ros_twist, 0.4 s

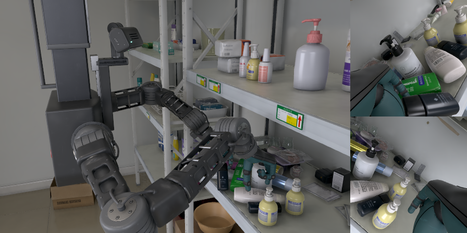R 496 -406 173, 4 0 -100, 99 13 4, 37, tips 15 10 124, 15 82 125, 6 44 74, -10 40 65. L 536 -92 79, 4 -6 -100, -89 44 -6, 23, tips 15 -20 124, 15 -72 126, 6 -45 64, -10 -43 57. Base. Camera 12 -1112 637, 29 91 -29, 95 -31 -2

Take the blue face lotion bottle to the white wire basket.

right_twist: {linear: {x: 0.092, y: 0.133, z: -0.048}, angular: {x: 0.03, y: -0.09, z: 0.55}}
right_gripper: {position: 0.035}
right_thumb: {thumb_x: 0.001, thumb_y: 0.005, thumb_z: 0.000}
right_index: {index_x: 0.000, index_y: 0.000, index_z: 0.000}
right_middle: {middle_x: 0.001, middle_y: 0.000, middle_z: 0.003}
right_ring: {ring_x: 0.000, ring_y: 0.000, ring_z: 0.002}
left_twist: {linear: {x: -0.070, y: 0.016, z: 0.109}, angular: {x: 0.00, y: -0.04, z: 0.10}}
left_gripper: {position: 0.008}
left_thumb: {thumb_x: 0.000, thumb_y: 0.000, thumb_z: 0.000}
left_index: {index_x: 0.000, index_y: 0.000, index_z: 0.000}
left_middle: {middle_x: 0.000, middle_y: 0.000, middle_z: 0.003}
left_ring: {ring_x: 0.000, ring_y: 0.001, ring_z: 0.003}
cmd_vel: {linear: {x: 0.000, y: 0.000}, angular: {z: 0.000}}
